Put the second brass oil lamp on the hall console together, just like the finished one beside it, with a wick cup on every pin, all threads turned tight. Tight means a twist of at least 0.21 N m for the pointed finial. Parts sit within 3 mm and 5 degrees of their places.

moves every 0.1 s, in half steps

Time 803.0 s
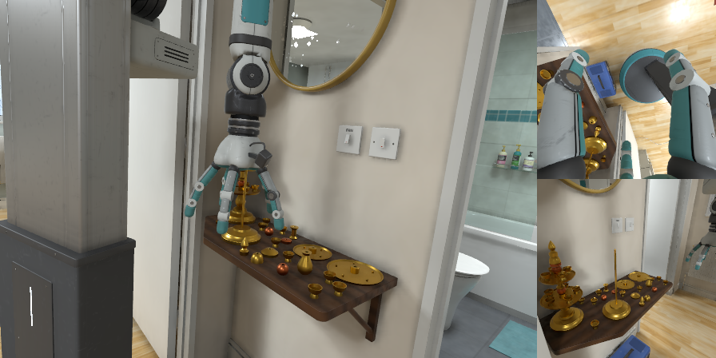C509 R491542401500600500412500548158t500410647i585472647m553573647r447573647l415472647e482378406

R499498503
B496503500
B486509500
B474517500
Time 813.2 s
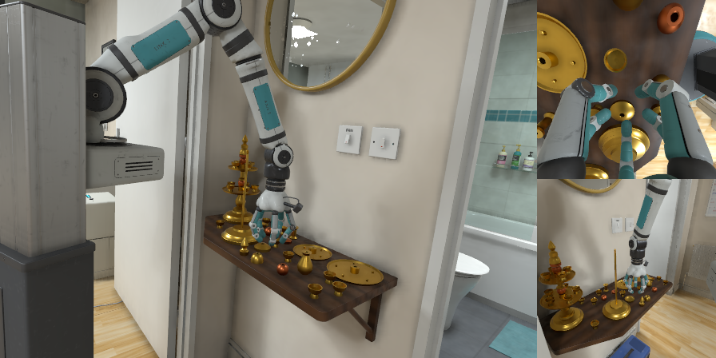C509 R511582484500600500402500521055t500464647i533489646m521529646r479529646l467489646e464432463

R500498500500502500500t500498500i503499501m502502501r498502501l497499501
R503498503500512500500t500495500i505499501m503504501r497504501l495498501
R504498509500526500500m502504500r497504500l495499500
R501498513500534500500m502503500r498503500
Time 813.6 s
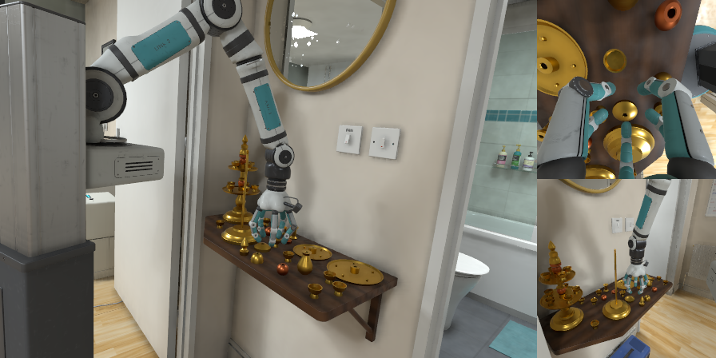C509 R511582485499600500405499530064t500459647i538488647m524532647r476532647l462488647e464432463

R499498512500538500500
R494500511500538500500
R491502510500538500500
R489504509500538500500
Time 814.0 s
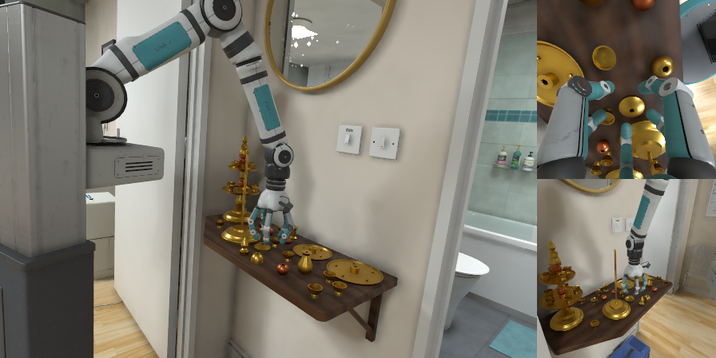C509 R511582487499600500415499552067t500458647i539488647m524534647r476533647l460487646e464432465

R488506507499538498500
R485508511499538498500
R482510514500536500500
R485516511502526499500
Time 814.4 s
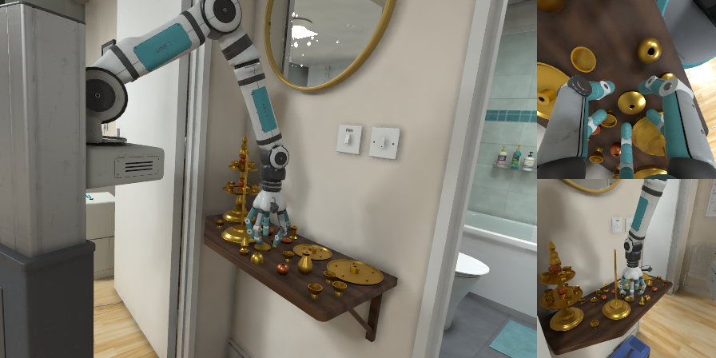C509 R508584490500600500433500574067t500458647i539488647m524534647r476533647l460487646e463433467

R492522506502514499500
R496514502
hold
R499498498500500500500
hold
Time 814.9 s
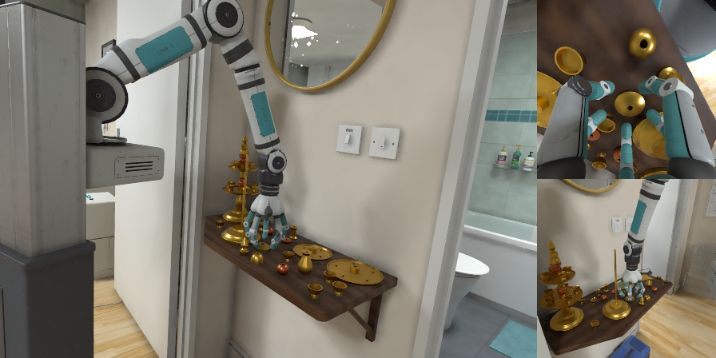C509 R507587491500600500441500581067t500458647i539488647m524534647r476533647l460487646e465435468

hold
R503486497t500499500i502499500m501501500r499501500l499499500
R505476496
R500484500
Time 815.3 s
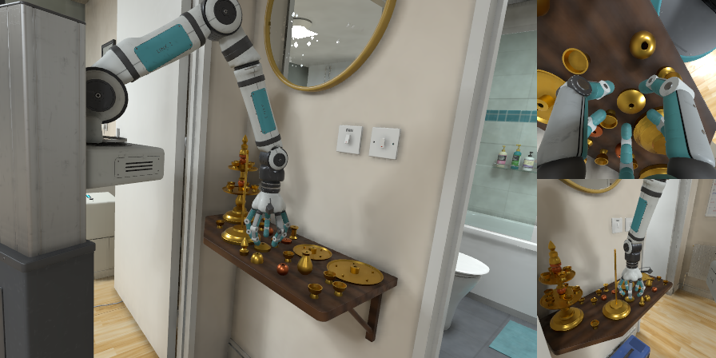C509 R508585491500600500441500580068t500458647i540487647m525534647r475534647l460487646e464433467

R493502505t500499500
R492512506
R495514502
R497508499
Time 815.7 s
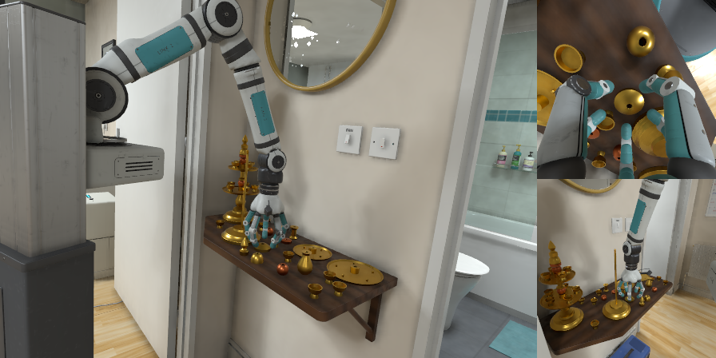C509 R507587492500600500441500580070t500457647i541487647m525535647r475534647l459487647e464435468

hold
hold
R499516498
R499530498500502500500
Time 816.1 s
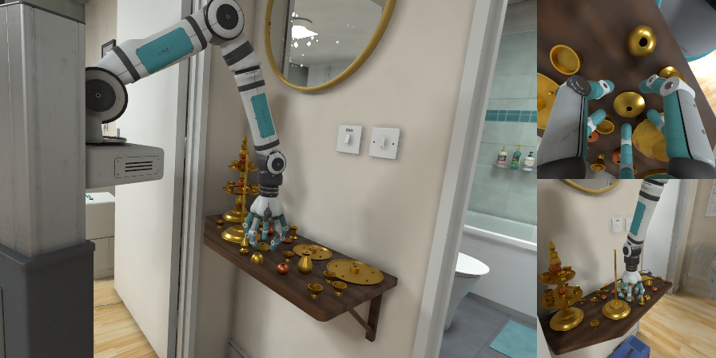C509 R507589492500600500441500580070t500457647i541487647m525535647r475534647l459487647e465436469

R499530498
R497518499
R497508499
Rr500501500
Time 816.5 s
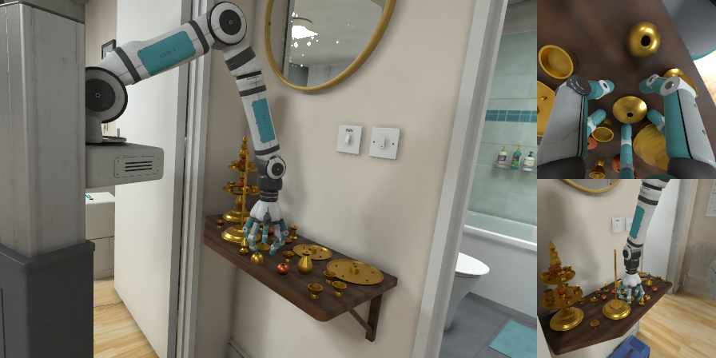C509 R507592492500600500441500581069t500457647i541487646m525534647r475534646l459486646e467439470

Rm500501500
hold
Rt500502500i498500500m499499500r501499500l501501500
Rt500505500i495501500m497497500r503497500l504502500
hold
Rt500505500m497497500r503496500
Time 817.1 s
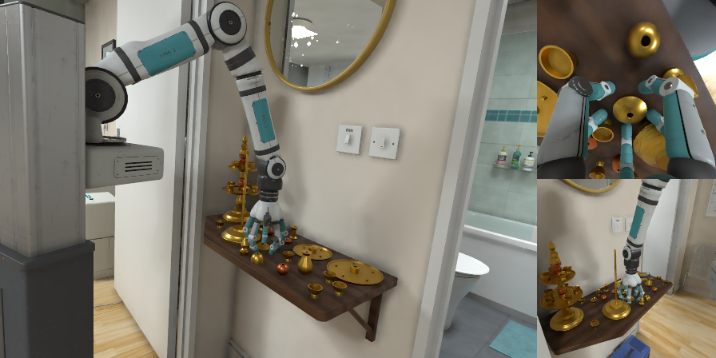C509 R507592492500600500441500581065t500460647i540487646m524533646r476533646l462488646e467439470

Rt500506500i496502500m497496500r502496500l504501500
Ri496502500r502496500l504501500
Rt500506499i496502500m500501500r499500500l504501500
Rt500506499i496501500m500501500l504501500
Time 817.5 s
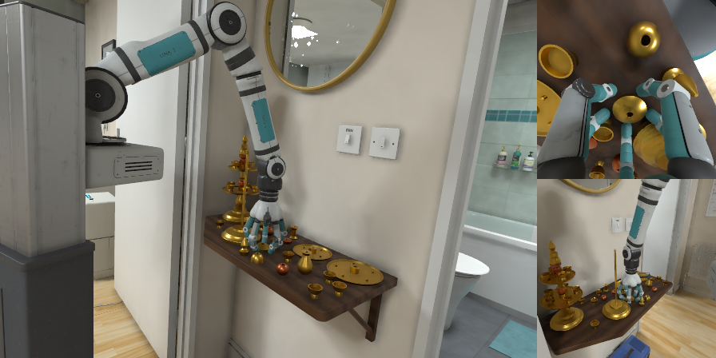C509 R507592492500600500441500581060t500464647i534489646m524532646r477531646l466489646e467439470

Ri496501500l504501500
Rt500504500i496501500l504501500
Rt500504500
Ri496501500l504501500
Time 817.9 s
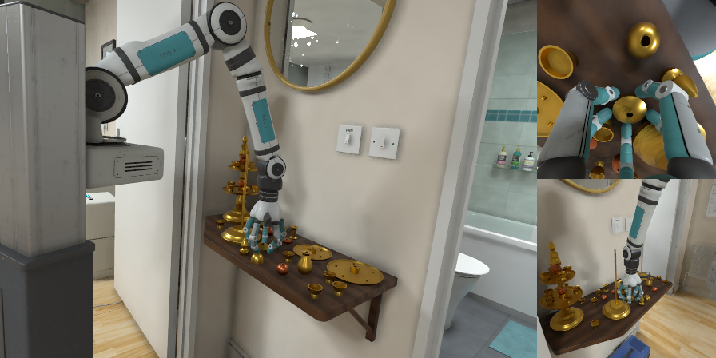C509 R507592492500600500441500581057t500470646i532490646m524533646r477532646l470490646e467439470

Rt500504500i496501500
Rt500504500i496501500l504501500
Rt500504500i496501500
Rt500504500i496501500l504501500
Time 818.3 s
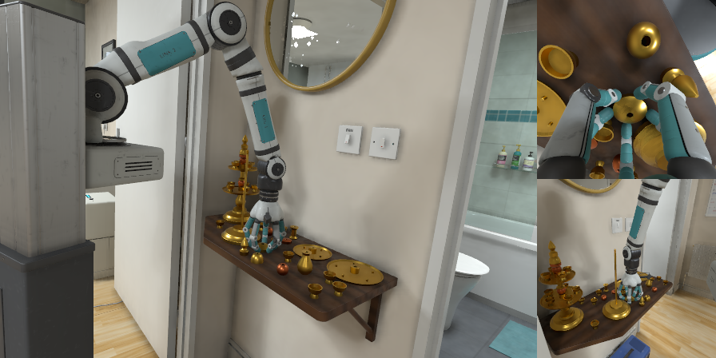C509 R507592492500600500441500581054t500474646i529491646m524533646r477532646l472491646e467439470

Rt500504500i500499500l499500500
Rt500500501l500500501
Rt500511495i484505493m490486495r510486495l516505493
Rt500522487i469510481m480472484r520472484l531510481
Rt500530480i460513471m474464474r526464474l540513470
Rt500528481m474466475l538513471
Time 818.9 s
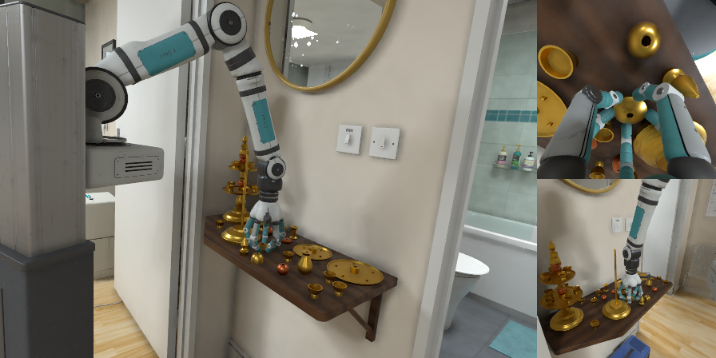C509 R507593492500600500441500581049t500478645i526491645m523530645r478530645l475491645e467439470

Ri463513473r525466475
Rt500526482i464513474m475467477r525467476l536513473
Rt500520487i466512476m476471479r522470479l533515475
R497508499t500521486i465512475m476470478r523470478l534515474
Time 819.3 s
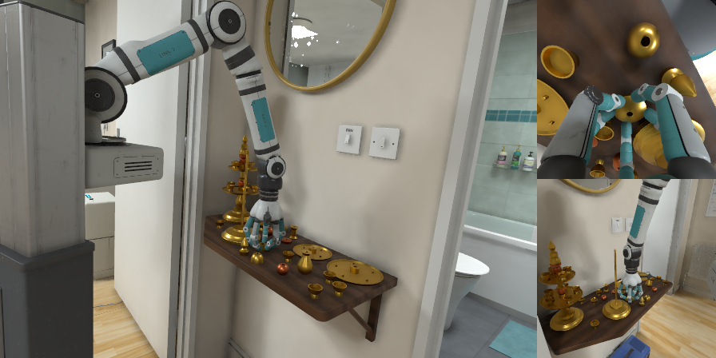C509 R507592492500600500441500581042t500483642i524491644m523527644r480527644l478490645e467438470

R500492496t500521485i465512473m475469477r523469477l534515472
R508470492
R534446483500498500500
R563438474
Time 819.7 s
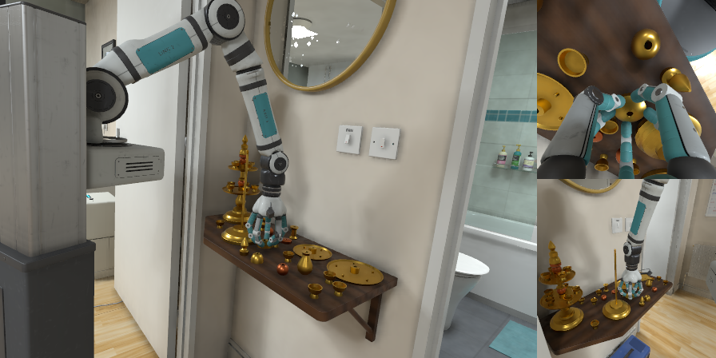C509 R510586490500600500441500581042t500483642i524491644m523527645r479528645l478490645e465435467

R587458484500498500500
R601484501500498500500
R605498510
R601496510
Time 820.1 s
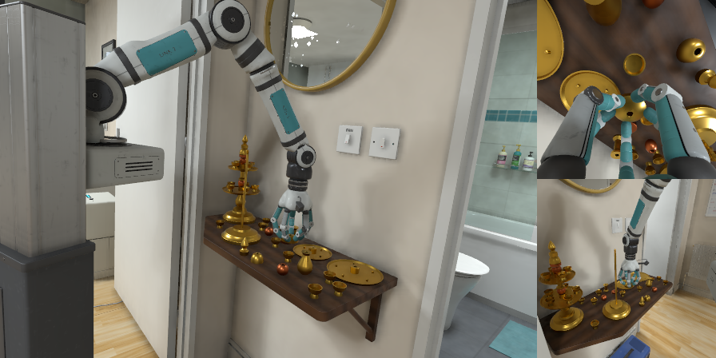C509 R531581490499600500440500580042t500483642i524491644m523527645r479528645l478490645e471440464

R585494509499498498500
R568494505
R541504504
R519512503
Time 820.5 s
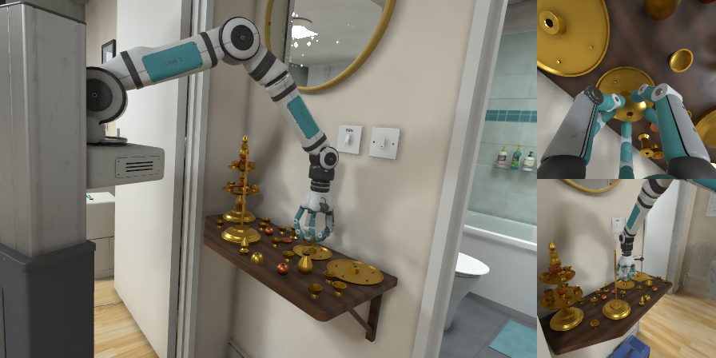C509 R546582491500600500439500580042t500483642i524491644m523527645r479528645l478490645e477449464

R504510500
hold
R497496499502500499500
hold
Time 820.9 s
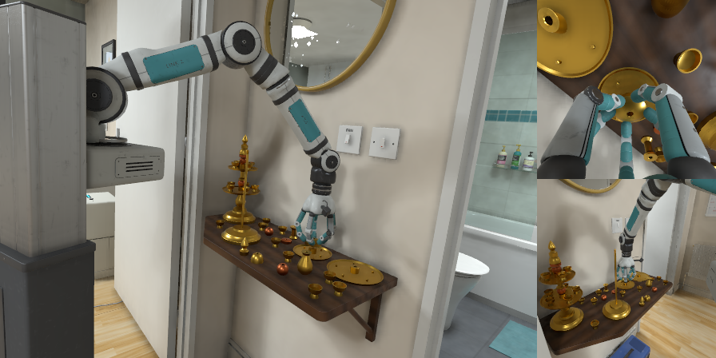C509 R547583491500600500439500579042t500483642i524492644m523527645r479528645l478490645e478450464

hold
R497504499t500519487i467511476m476472479r522470479l532514475
R499510498t500516490i471510481m479476483r519474483l528513480
R499512498t500514492i474509484m481478486r517477486l525512483
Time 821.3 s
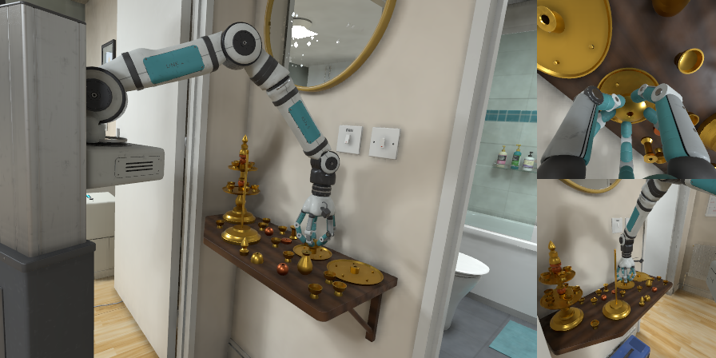C509 R547584491500600500439500579042t500483643i524492644m523527645r479528645l478490645e478451464

R500510500t500512493i476508486m482480488r516478488l523511485
Rt500501498i487505492m488488493r510487493l512507492
Rt500479503i510497500m500505500r498503500l489499500
R497498499t500464504i527492502m509517502r489516502l472494502
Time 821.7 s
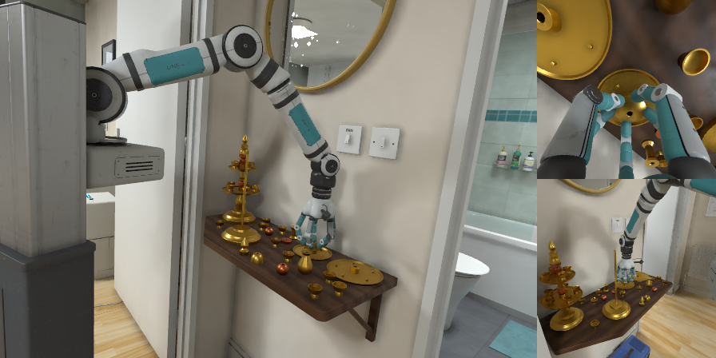C509 R547586491500600500439500579043t500480643i524491644m522526645r479527645l477489644e479453465

Rt500465504i531491502m511520502r487519502l468493502
Ri523493502l476493502
Ri510497500m505507500r495507500l489497500
Rm501502500r499502500l497499500
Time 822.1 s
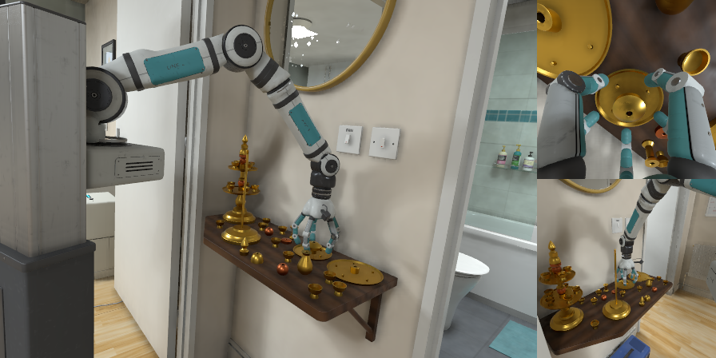C509 R547586491500600500439500580095t500445647i552483646m533545647r467545647l448483647e479453465

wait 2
R496498500
R492500501
R489500505
R487500506
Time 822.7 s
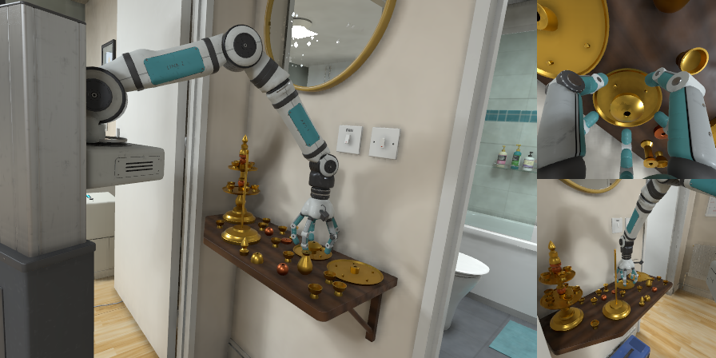C509 R546587492500600500439500580095t500445647i553483646m532545647r467545647l447483647e478452465

R483500505
R481502506
R480502509
R482502508
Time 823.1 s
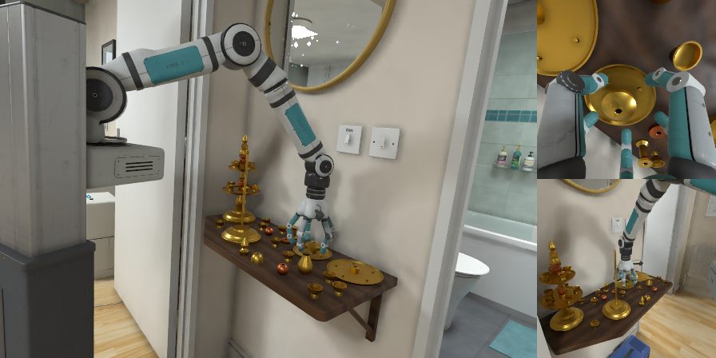C509 R542587493500600500439500579095t500445647i553483646m532545647r467545647l447483647e477451466

R481502506
R485500505
R486500504t500502500i498501500m499498500r501499500l502501500
R490500502t500505500i495502500m497496500r503496500l505502500
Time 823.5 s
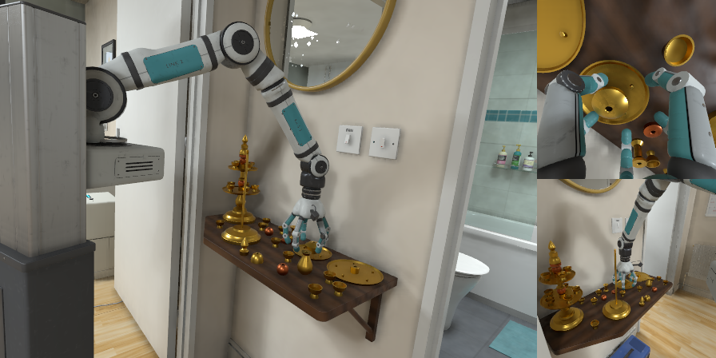C509 R539588495500600500439500580095t500445647i553483646m532545647r467545647l447483647e476450467

Rm497496500
Rt500505500i495502500m497496500r503496500l505502500
R497498499t500505500i495501500m497496500r503496500l500499500
Rt500500499i495501500m497496500r503496500l499499500
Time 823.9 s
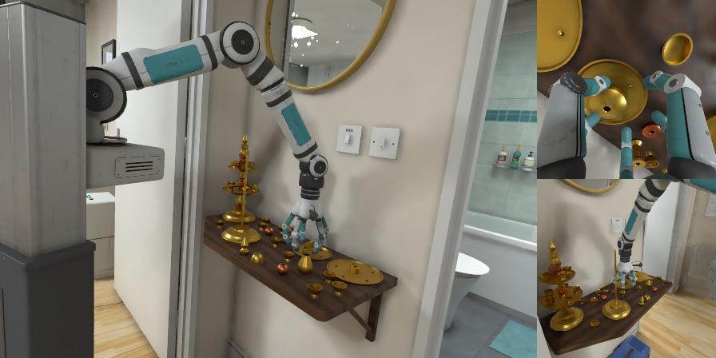C509 R539588495500600500439500580084t500450647i547485647m529541647r470541647l450485647e476450467

Rt500499500i495501500m497495500r503496500
R498498501i495502500m497495500r503496500
Ri495502500m497495500r503496500
Ri495502500m497495500r503496500
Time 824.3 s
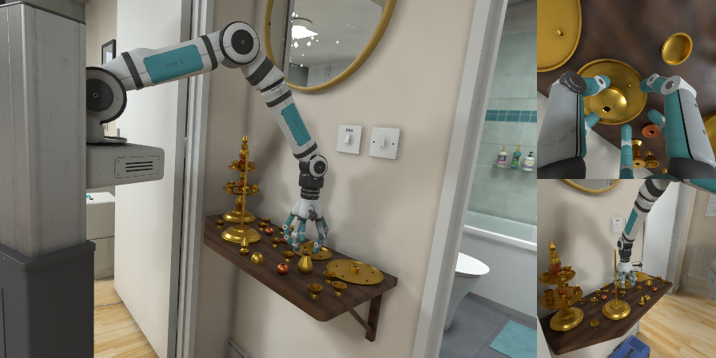C509 R539588495500600500439500580077t500448647i541486647m526535647r474536647l449484647e476450467

Ri495502500m497495500r503496500
Ri495502500m497496500r503496500
Ri495502500m496496500r503496500
R497498499499500498500i495501500m496496500r503496500
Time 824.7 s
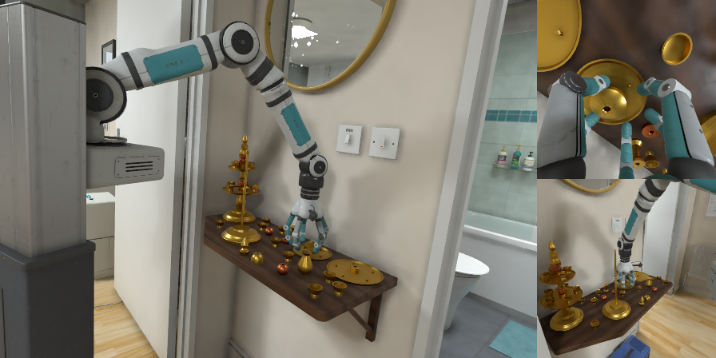C509 R539588495500600500439500580069t500448647i536488647m522530647r477532647l449484647e476450467

Ri495501500m496495500r503496500
Ri495501500m497495500r503496500
Ri495502500m497495500r503496500
Ri495502500m497495500r503496500
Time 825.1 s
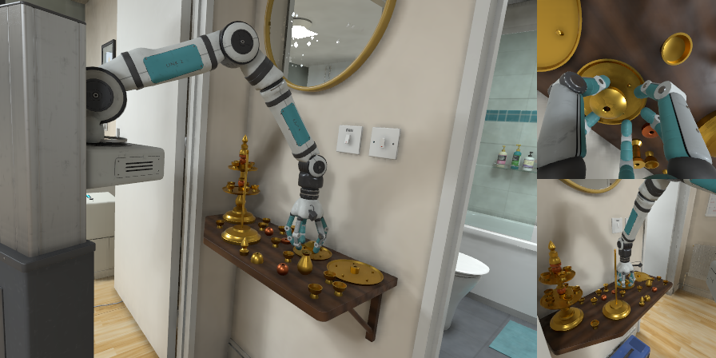C509 R539588495501600500439500580061t500448647i530490647m518525647r480527647l449484647e476450467

Ri495502500m496495500r503496500
Ri495502500m496495500r503495500
Ri495502500m496495500r503495500
Ri495502500m496495500r503495500
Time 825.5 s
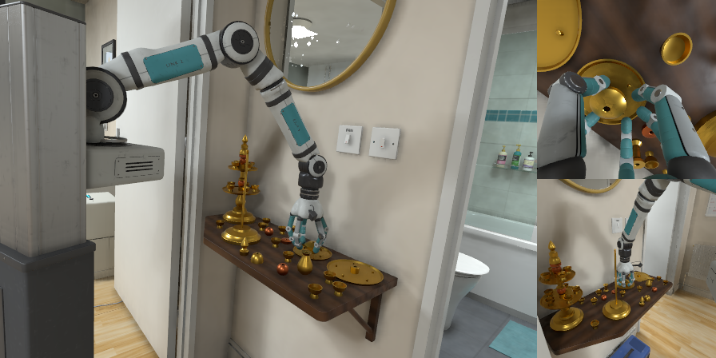C509 R539588495501600500439500580053t500448647i525492647m514519647r484522647l449484647e476450467

Ri495502500m496495500r504495500
Ri495502500m496495500r504495500
R497498499499500498500i495502500m496495500r504495500
Ri495501500m496494500r504495500
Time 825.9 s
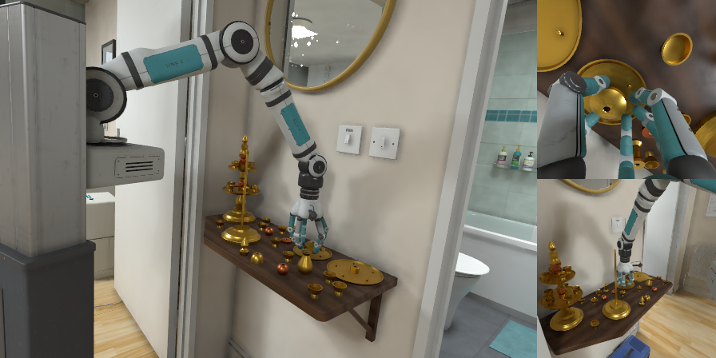C509 R539588495501600500439501580043t500448647i519494647m510514647r488517647l449484647e476450467

Ri495501500m496494499r504495500
Ri494502500m496494499r504495500
Ri494502500m496494499r504495499
Ri494502500m496494502r504495500
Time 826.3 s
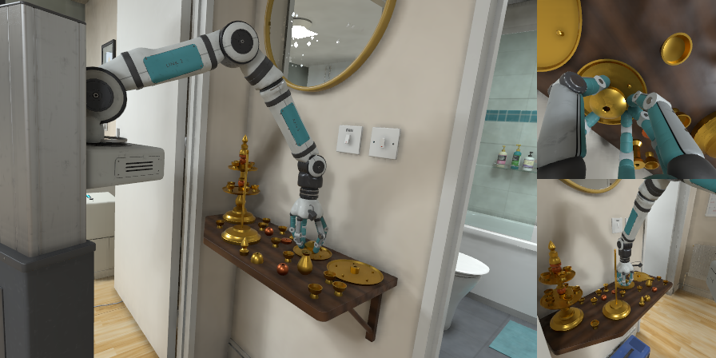C509 R539588495501600499439501580034t500448647i513496647m506508647r492511647l449483647e476450468

Ri494502499m496495502r504495499
Ri493503500r505494499
Ri491504501r506493501
Rt500505499i491504496m494491495r507492496l506502499
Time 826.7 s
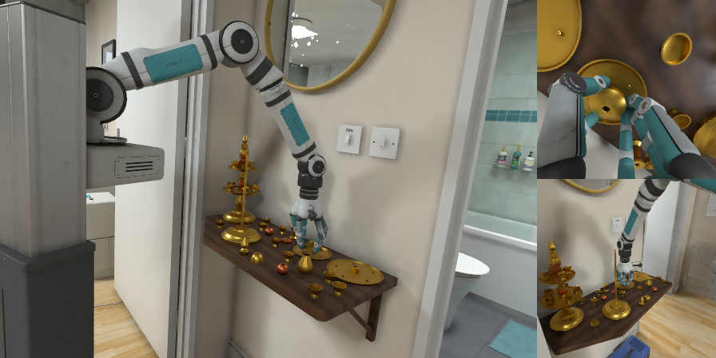C509 R538588495501600499439501579032t500448647i511495649m505507651r492509649l449483647e476449468

R500498500t500511498i484506487m488483488r511486487l515505497
Rt500517496i477509478m483476481r516480478l524508494
Rt500518495i477510479m483477480r517481479l524506494
Ri479512482m485480482r517483482l523503494
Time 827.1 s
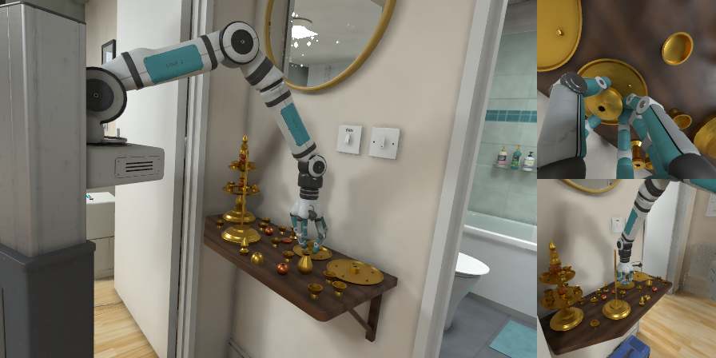C509 R539589495501600499439501580024t500450646i506492646m501501648r491503646l451488646e476450468

Ri481512484m486481484r517485484l523501495
Rt500517496
Rl523500495
hold
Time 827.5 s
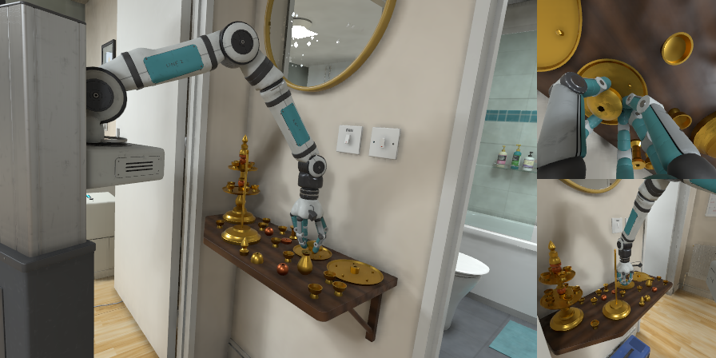C509 R539589495501600499439501580024t500451646i506492646m501501648r491503646l451488646e476450468

R497494499
hold
Rl524499495
hold
hold
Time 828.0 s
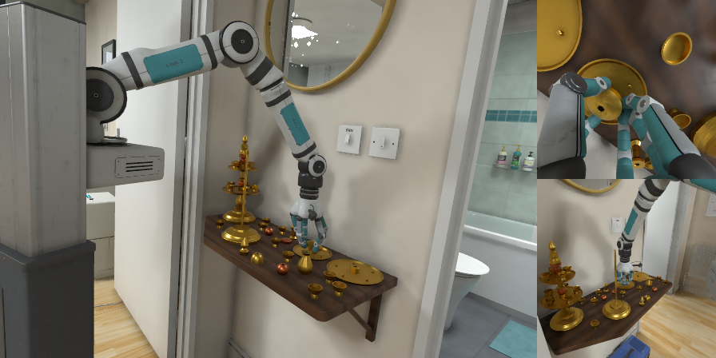C509 R539588495501600500439501580024t500451646i506492646m501501648r491503646l451488646e476449468

R496476500l524498494
R489454500
R470434502501498497500
R450422505
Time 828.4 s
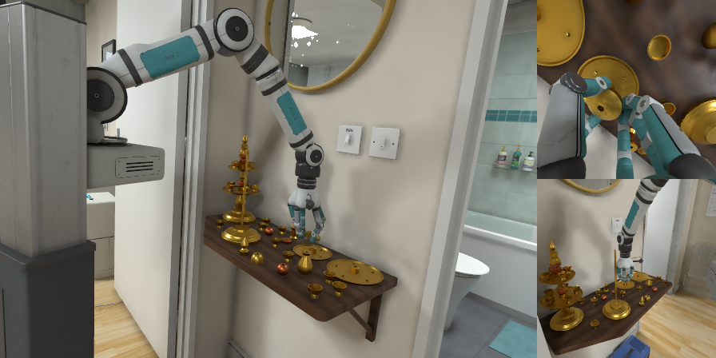C509 R536581495502600500439501579024t500451646i505492646m501501648r491503646l451487646e472443466

R437414506l525497494
R433414508499498498500
R435416507
R435414507
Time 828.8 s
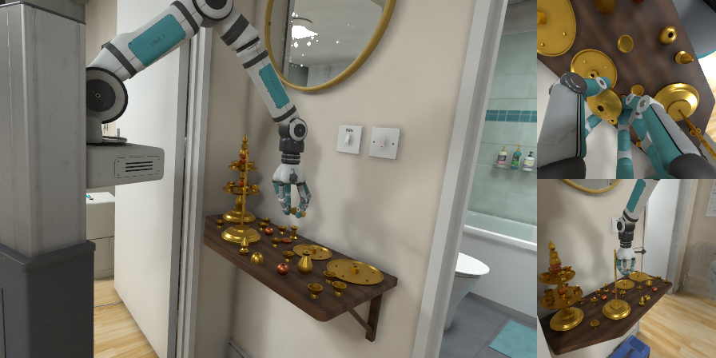C509 R521561497503600500438502578024t500450646i505492646m501501648r491503646l451487646e458427464

R435414507
R436414509499498498500
R437414510
R438414512
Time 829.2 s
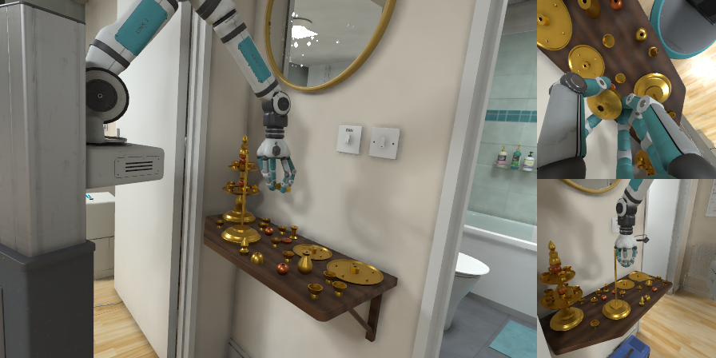C509 R507543499505600500438503578024t500450646i505492646m501501648r491503646l451487646e442414459

R439414516l525496494
R441416520
R442416528498500501500
R443420534
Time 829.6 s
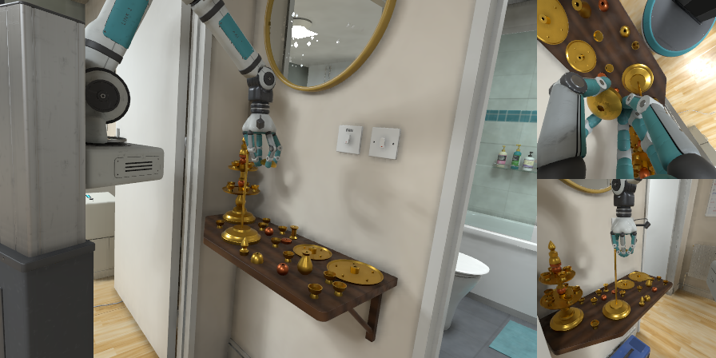C509 R495525504505600499438504578024t500450646i505492646m501501648r491503646l451487646e426407452

R441426539
R440436542500500500500
R444454542
R453472536
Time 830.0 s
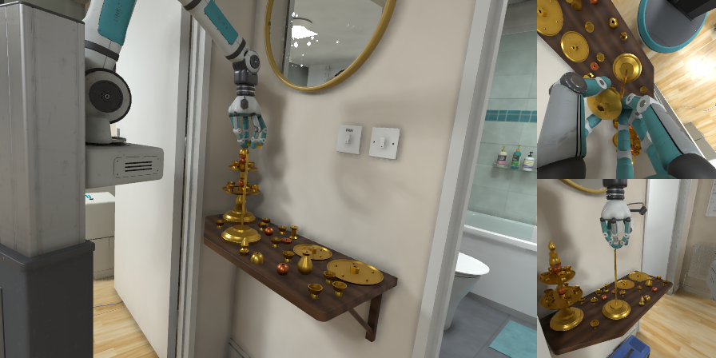C509 R483514511505600499438504578024t500450646i505492646m501501648r491503646l451487646e417404448

R468494523l526495494
R483506510
R495508502500502500500
hold
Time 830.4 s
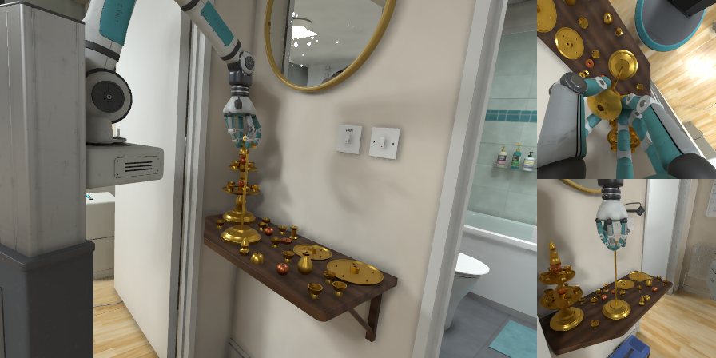C509 R479515515505600498438504579024t500450646i505492646m501500647r491503646l451486646e416404449

R499498498500500500500
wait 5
R503498497
hold
hold
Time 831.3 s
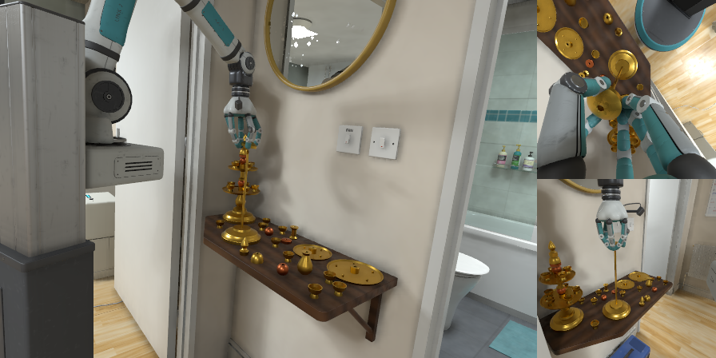C509 R479515515505600498438504578024t500450646i505492646m501500647r491503646l451486646e416404449

hold
R498500496
R496504495
R496506495
R498508496
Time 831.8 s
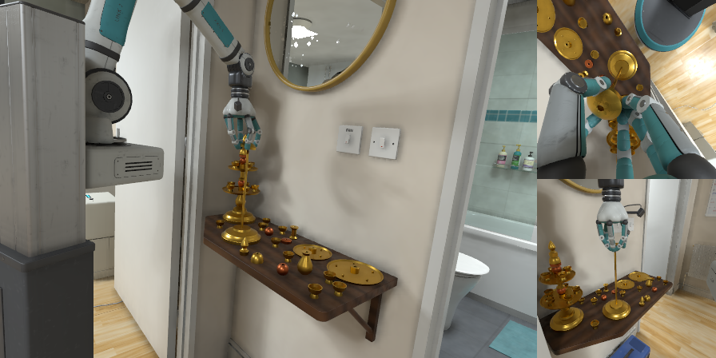C509 R478516515505600498438504578024t500450646i505492646m501500647r491503646l451486646e416404449

R499510498
R499510498
R499508498
R498504496
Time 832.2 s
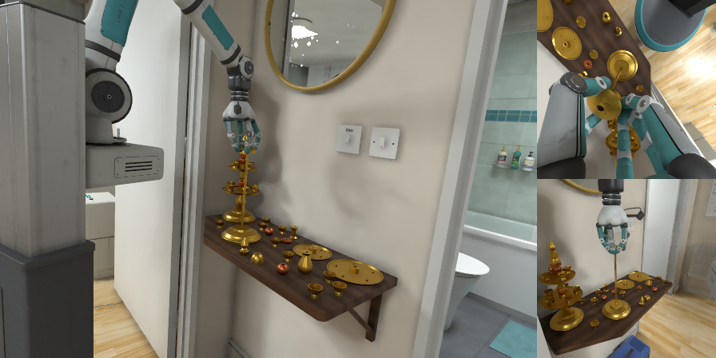C509 R478519515505600498438504578024t500450646i505492646m500500647r491503646l451486646e417405450

hold
hold
R498520496498500496500
R499546498498500495500
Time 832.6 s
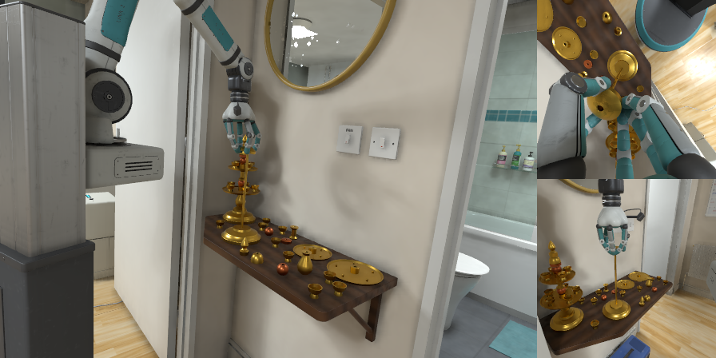C509 R479520515506600498438505578023t500451646i504491645m500500647r490502646l451486646e417405451

R497566499496500495500
R497576499498500495500t500517495i482517486m487483485r521487486l522497494
R497578499t500512497i478519490m487482485r524484489l513501497
R497578499t500506499i477519489r525483488l506511498
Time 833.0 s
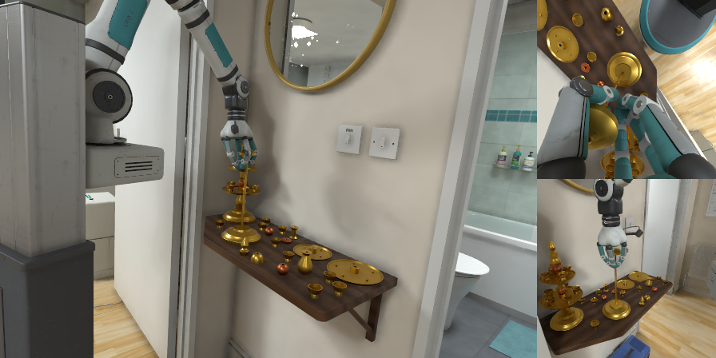C509 R478536515509599496438509578013t500470641i500488646m499498646r489497646l475483641e423407458

R498580496t500504500i476520485m486481483r526483485l504511499
R500576496t500504500i477520482r526484482l505507499
R498574496t500504499r527484481l506500498
R498576496t500504499l508497497
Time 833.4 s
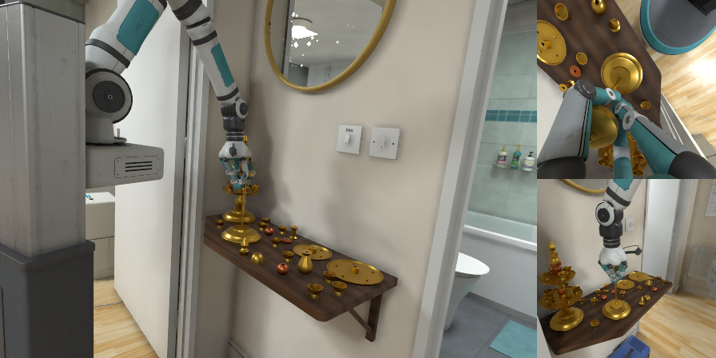C509 R478552515510599496438509578012t500473642i496487646m499497646r489494647l476491641e430412467

R501580497
R501578497l507498498
R498578496
R498576496t500504499
